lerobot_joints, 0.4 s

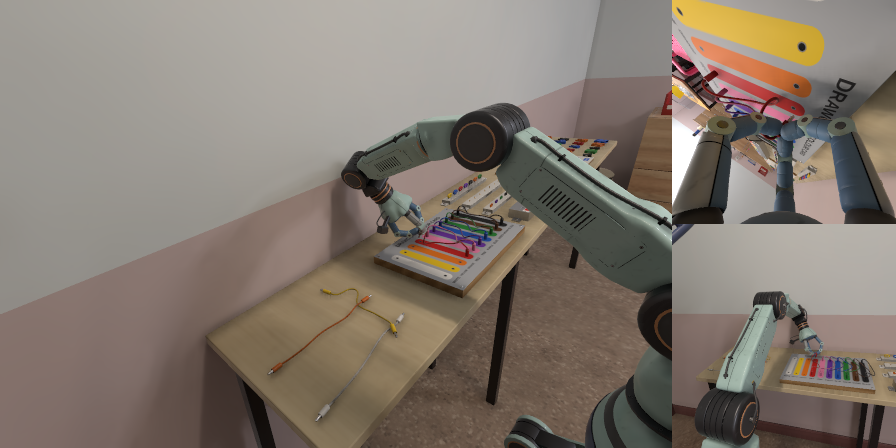R joints 5 38 64 -28 92 24, 503 -164 51, -43 -46 -78, 87 -44 -23, 2, tips 0 -11 133, 4 3 129, -9 7 133. Torso joints 87. Base. Camera 53 584 495, 66 -62 -42, -72 -69 -9
{"j1.pos": 4.6, "j2.pos": 37.8, "j3.pos": 64.3, "j4.pos": -28.5, "j5.pos": 91.7, "j6.pos": 23.7, "grip.pos": 2, "thumb_x.pos": 0.0, "thumb_y.pos": -10.8, "thumb_z.pos": 133.4, "index_x.pos": 4.3, "index_y.pos": 2.6, "index_z.pos": 129.2, "middle_x.pos": -9.4, "middle_y.pos": 7.1, "middle_z.pos": 133.4, "t1.pos": 86.9, "forward.pos": 0.0, "left.pos": 0.0, "turn_left.pos": 0.0}

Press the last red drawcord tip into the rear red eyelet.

{"j1.pos": 5.0, "j2.pos": 38.0, "j3.pos": 65.5, "j4.pos": -28.0, "j5.pos": 89.7, "j6.pos": 24.1, "grip.pos": 0, "thumb_x.pos": 0.0, "thumb_y.pos": -5.3, "thumb_z.pos": 129.8, "index_x.pos": 2.1, "index_y.pos": 1.3, "index_z.pos": 128.4, "middle_x.pos": -2.4, "middle_y.pos": 1.0, "middle_z.pos": 127.4, "t1.pos": 86.9, "forward.pos": -0.1, "left.pos": 0.1, "turn_left.pos": 0.0}
